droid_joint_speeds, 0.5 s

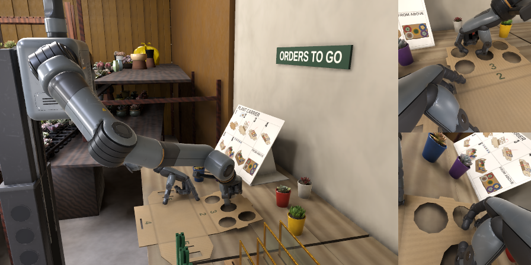R joints 30 46 -52 84 70 -32 -31, 598 -175 16, 12 2 -99, 56 82 9, 11, tips 17 26 109, 25 63 110, 6 45 63, -14 43 56. L joints 4 13 -60 91 -20 -43 91, 428 -113 11, 0 -55 -84, -100 -8 5, 72, tips 17 14 122, 29 -106 123, 6 -44 75, -13 -40 67. Torso joints 803. Base. Camera 285 -1102 540, 20 94 -26, 98 -21 -1

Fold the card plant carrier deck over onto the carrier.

[-0.61, 0.02, 0.31, 0.43, -0.97, 0.58, 0.21, 1.00, 0.000, 0.000, 0.000, 0.000, 0.000, 0.000, 0.000, 0.000, 0.000, 0.000, 0.000, 0.000, 0.00, 0.00, 0.00, 0.00, 0.00, 0.00, 0.00, 0.42, 0.003, -0.013, 0.001, -0.003, 0.023, 0.006, 0.000, 0.000, -0.005, 0.000, 0.000, -0.006, 0.000, 0.000, 0.000, 0.000]
